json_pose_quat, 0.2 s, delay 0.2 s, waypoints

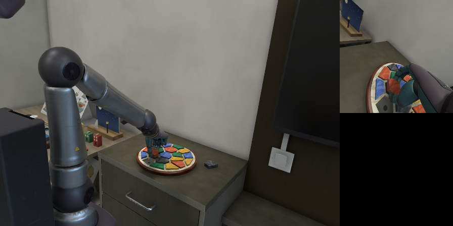R 471 -12 48, 14 7 -99, 98 13 15, 34, tips 15 22 124, 24 71 125, 6 72 125, -10 42 56, -22 42 51. Base. Camera -351 -512 548, 84 44 -32, 48 -87 6
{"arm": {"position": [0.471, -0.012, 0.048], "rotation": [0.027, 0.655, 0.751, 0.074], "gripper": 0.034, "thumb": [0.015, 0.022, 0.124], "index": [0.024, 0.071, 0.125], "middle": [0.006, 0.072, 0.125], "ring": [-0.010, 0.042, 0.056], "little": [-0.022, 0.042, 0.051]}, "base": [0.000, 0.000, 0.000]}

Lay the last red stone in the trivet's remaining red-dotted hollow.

{"arm": {"position": [0.471, -0.012, 0.044], "rotation": [0.034, 0.645, 0.760, 0.069], "gripper": 0.020, "thumb": [0.016, 0.036, 0.122], "index": [0.023, 0.065, 0.123], "middle": [0.006, 0.063, 0.122], "ring": [-0.010, 0.041, 0.057]}}
